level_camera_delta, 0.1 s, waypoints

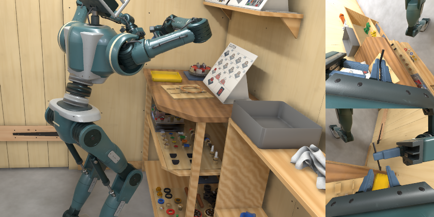R -36 295 1706, -49 71 50, -49 -70 52, 35. L -82 322 1702, 48 71 -51, -48 70 52, 4. Base. Camera 1388, 3 35 94, 100 -7 0

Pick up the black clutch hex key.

R502500499500500500500 L499498500500499500496 B501501500
